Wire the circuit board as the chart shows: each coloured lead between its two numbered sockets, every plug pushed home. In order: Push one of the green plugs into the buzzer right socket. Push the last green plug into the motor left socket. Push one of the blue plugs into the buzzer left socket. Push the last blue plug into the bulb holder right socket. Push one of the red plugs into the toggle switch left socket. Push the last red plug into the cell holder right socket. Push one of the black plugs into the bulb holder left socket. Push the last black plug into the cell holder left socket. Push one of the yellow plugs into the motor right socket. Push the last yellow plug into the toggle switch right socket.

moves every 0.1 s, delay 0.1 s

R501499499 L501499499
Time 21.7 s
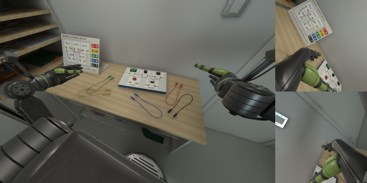C548 R574557335474517595592534519096t515488623i521606624m504606625r487607622l472604602e623542243 L423570351585512551552471420096t515512623i521394624m504394625r487393622l472396602e415623272 E526548

Lm500502500
Li498500500m500519499r500511501l500502501
Li496500500m500544485r500542494l502524507
Li495500500m502556462r502564467l506554496
Lm502542456r503552448l507562468
Li498500500m502519468r502525456l504539454
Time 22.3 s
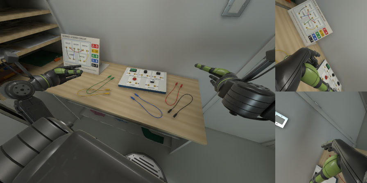C548 R574557335474517595592534519096t515488623i521606624m504606625r487607622l472604602e623542242 L423570351585512551552471420073t515512623i516395624m505452592r489456592l477449599e415623272 E526548

Ll502512462
Lm500501493
Lm500500495r500500495l501500494
Rm500498500 Lr500500498l500500498
Ri498500500m500481499r500489501l500498501 Lr500500498l500500499
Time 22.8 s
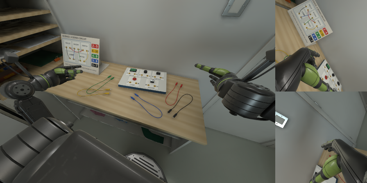C548 R574557335474517595592534519096t515488623i521606624m504606625r487607622l472604602e623542242 L423570351585512551552471420072t515512623i516395624m506456575r490461568l479461560e415623272 E526548

Ri496500500m500456485r500458494l502476507 Lr500500498
Ri495500500m502444462r502436467l506446496
Rm502458456r503448447l507438468
Ri498500500m502481468r502475456l504461454 Lr500499499
Rl502488462
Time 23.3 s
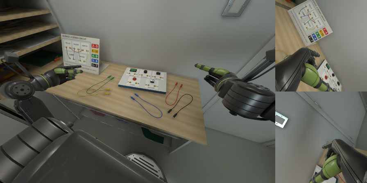C548 R574557335474517595592534519071t515488623i516604624m506544582r490540575l478538577e623542243 L423570351585512551552471420072t515512623i516395624m506456574r490460566l479461560e415623272 E526548

Rm500498493
Rm500500495r500501495l501500494
R500500500r500500498l500500498
R500501500499500500500r500500498l500500499
R499504500498499501500r500500498
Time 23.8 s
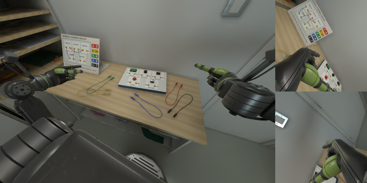C548 R574558335474518595592534519072t515488623i516605624m506544574r490539568l479539560e622542243 L423570351585512551552471420072t515512623i516395624m506456574r490460566l479461560e415623272 E526548

R497507500496498502500r500500498
R495510500494497502500
R494512501493496503500r500501499
R492514501492495504500
R490516500490494504500
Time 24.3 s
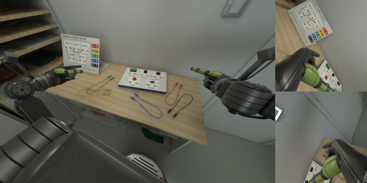C548 R570564336467527591589541520072t515488623i516605624m506544574r490540566l479539560e622543243 L423570351585512551552471420072t515512623i516395624m506456574r490460566l479461560e415623272 E526548

R487518499489494505500
R485519498488493507500e499507504
R482519498488491508500
R480519496488490509500
R477517495487489511500
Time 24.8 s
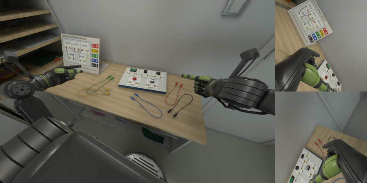C548 R560575335450540577580556522072t515488623i516605624m506544574r490540566l479539560e622545246 L423569351585512551552471420072t515512623i516395624m506456574r490460566l479461560e415623272 E526548

R474515494487488513500
R471512492488488514500
R469508491488488516500
R468504491489487518500
R467498492491487520500
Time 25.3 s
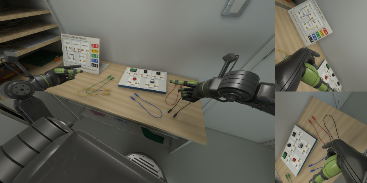C548 R543581330424537554555580522072t515488623i516605624m506544574r490540566l479539560e621549248 L423569351585512551552471420072t515512623i516395624m506456574r490460566l479461560e415623272 E526548

R467491492492488522500e498509505 Le501500500
R468484494493489525500e498507505 Le501500499
R470478496494490527500e498509505
R473472499496492528500e497511505 Le500500500
R478466502497494529500e497512505
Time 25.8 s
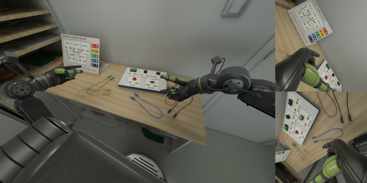C548 R527573327407507535515597518072t515488623i516605624m506544574r490540566l479539560e620553250 L423570351585512551552471420072t515512623i516395624m506456574r490460566l479461560e415623272 E526548

R485461507498497530500e497513504
R492459512498500531500e497513505 Le500500500
R499457516498503531500e496513505
R506458521497505532500e496513505
R512457525495508533500e494513507
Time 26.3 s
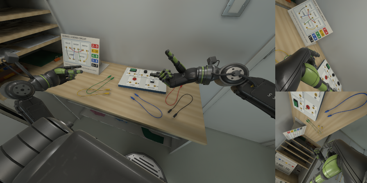C548 R522547334419453536455588514072t515488623i516605624m506544574r490540566l479539560e617561254 L423570351585512551552471420072t515512623i516395624m506456574r490460566l479461560e415623272 E526548

R518461529492510533500e494515506
R524467532490511532500e493515507
R530474534488512531500e492514508
R534483535485512531500e492516507
R537491535483513530500e492516506
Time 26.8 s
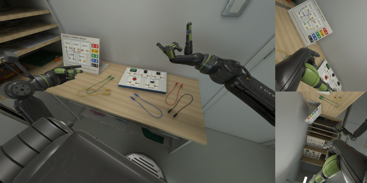C548 R537530353466429561415552514072t515488623i516605624m506544574r490540566l479539560e613567258 L423570351585512551552471420072t515512623i516395624m506456574r490460566l479461560e415623272 E526548

R537501535482512528500e491516506
R536510533480511526500e491515506
R534518531479510524500e491515505
R531525528478509523500e491514505 L500499499
R525530524477507522500e491514505
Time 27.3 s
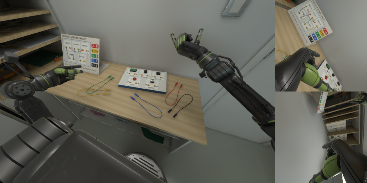C548 R557537373511452587403514520072t515488623i516605624m506544574r490540566l479539560e609575261 L423570351585512551552471420072t515512623i516395624m506456574r490460566l479461560e415623272 E526548

R520536519477505520500e491514504
R514538515477502520500e491513504
R510538511477501519500e491513503
R504538508478499518500e491513503
R499536504480497517500e491512503
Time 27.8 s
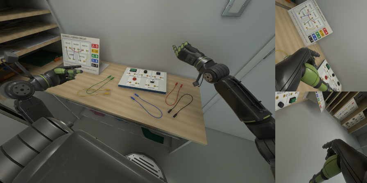C548 R564560381523499597403489523072t515488623i516605624m506544574r490540566l479539560e604581262 L423570351585512551552471420072t515512623i516395624m506456574r490460566l479461560e415623272 E526548

R495535501480496516500e491511503
R492530498482494515500e492510502
R490527495484493515500e493509502
R488522494486493514500e493508502
R487519493487493513500
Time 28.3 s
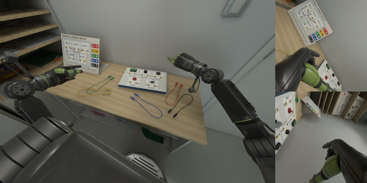C548 R559578381508535593407469520072t515488623i516605624m506544574r490540566l479539560e600587263 L423570351585512551552471420072t515512623i516395624m506456574r490460566l479461560e415623272 E526548

R487516492488493513500
R487512492490493512500
R488509492492493511500
R489506492493494509500
R490505492495494508500
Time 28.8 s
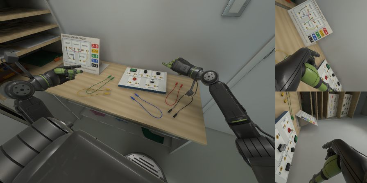C548 R551585377487551585413453515072t515488623i516605624m506544574r490540566l479539560e597590264 L423570351585512551552471420072t515512623i516395624m506456574r490460566l479461560e415623272 E526548

R492503493496495508500e498502500
R494502494496496506500
R496500496497497505500
R496500496498497504500
hold
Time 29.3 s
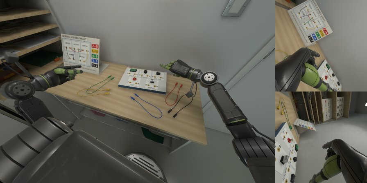C548 R547587374475554580418445512072t515488623i516605624m506544574r490540566l479539560e596592264 L423570351585512551552471420072t515512623i516395624m506456574r490460566l479461560e415623272 E526548

hold
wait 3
R501498498
hold
hold
hold
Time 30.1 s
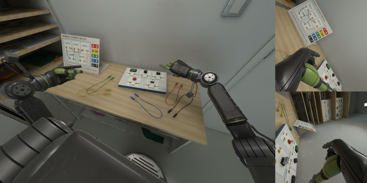C548 R547587374475554580418445512072t515488623i516605624m506544574r490540566l479539560e596592264 L423570351585512551552471420072t515512623i516395624m506456574r490460566l479461560e415623272 E526548

L503503504500499503500t500491501i499509501
L506507509499498506500t500488501i499511501
L508511513498497509500t500487501i500513501
L509515516497496511500t500490497i500513491
L510518521497495513500t500489491i500513486
